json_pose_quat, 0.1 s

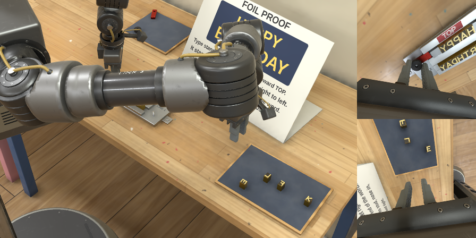R 523 -321 124, 0 0 -100, -91 -41 0, 23. L 367 110 38, 0 0 -100, -44 -90 0, 24. Base. Camera -10 -1035 1055, 32 63 -71, 89 -45 1
{"right": {"position": [0.523, -0.321, 0.124], "rotation": [0.000, -0.839, 0.544, -0.003], "gripper": 0.023}, "left": {"position": [0.367, 0.110, 0.038], "rotation": [0.000, -0.974, 0.226, -0.001], "gripper": 0.024}, "base": [0.000, 0.000, 0.000]}

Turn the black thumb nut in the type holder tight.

{"left": {"rotation": [0.000, -0.872, 0.490, -0.001], "gripper": 0.000}}
